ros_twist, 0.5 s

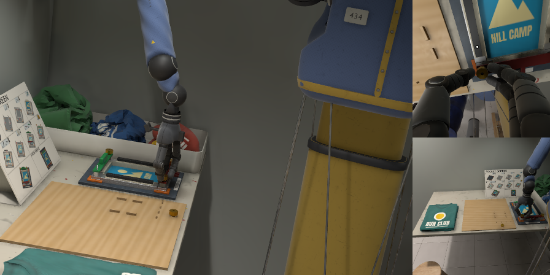R 189 -556 73, 0 0 -100, -100 -4 0, 24, tips 0 -24 176, 15 22 178, -15 22 177. Camera 2032 233 803, -90 -33 -28, -38 91 15

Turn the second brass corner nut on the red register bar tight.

twist: {linear: {x: -0.002, y: 0.002, z: 0.000}, angular: {x: -0.01, y: 0.00, z: 1.78}}
gripper: {position: 0.023}
thumb: {thumb_x: 0.000, thumb_y: 0.003, thumb_z: 0.000}
index: {index_x: 0.000, index_y: -0.003, index_z: 0.000}
middle: {middle_x: 0.000, middle_y: 0.000, middle_z: 0.000}
